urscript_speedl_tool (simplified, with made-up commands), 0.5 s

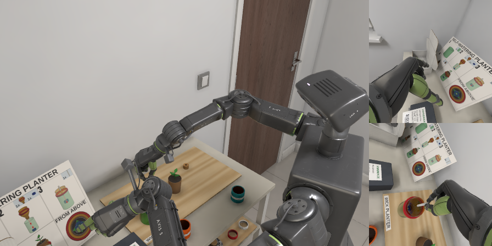R -131 761 866, 0 100 8, -100 0 -5, 0, tips 16 36 125, 17 55 126, 6 44 69, -10 41 61, -21 40 55. L -246 704 625, -52 70 48, 67 -1 74, 72, tips 15 12 123, 15 -106 124, 6 -44 75, -10 -40 66, -21 -39 60. Base. Camera 982, 1 52 85, 100 -1 0

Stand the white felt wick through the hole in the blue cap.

right: speedl(in_tool([0.012, -0.001, 0.117, 0.02, -0.02, 0.00]), a=5)
right: rq_move(255)
right: set_thumb([-0.002, 0.002, -0.001])
right: set_index([0.000, 0.000, 0.000])
right: set_middle([0.000, 0.000, 0.000])
right: set_ring([0.000, 0.000, 0.000])
right: set_little([0.000, 0.000, 0.000])
left: speedl(in_tool([0.000, 0.000, 0.000, 0.00, 0.00, 0.00]), a=5)
left: rq_move(66)
left: set_thumb([0.000, 0.000, 0.000])
left: set_index([0.000, 0.000, 0.000])
left: set_middle([0.000, 0.000, 0.000])
left: set_ring([0.000, 0.000, 0.000])
left: set_little([0.000, 0.000, 0.000])
set_base([0.000, 0.000, 0.000])
